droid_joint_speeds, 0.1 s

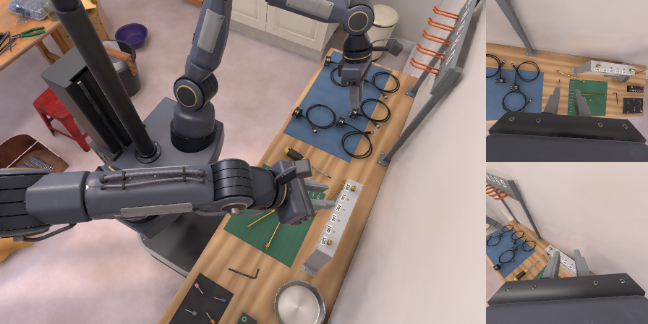R joints 4 16 35 95 -21 28 -8, 543 -15 467, 64 53 -57, 65 -76 3, 27. L joints 5 12 -8 82 -1 65 -15, 515 336 384, 35 -20 -92, -3 -98 20, 27. Torso joints 575. Base. Camera 523 -299 1036, -25 42 -87, 87 49 -1

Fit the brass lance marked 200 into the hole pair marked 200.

[0.16, -0.02, 0.07, -0.44, 0.22, 1.17, -0.44, 0.75, -0.15, 0.33, -0.20, 0.09, -0.18, -0.21, 1.12, 0.76, 0.000, 0.000, 0.000, 0.00]
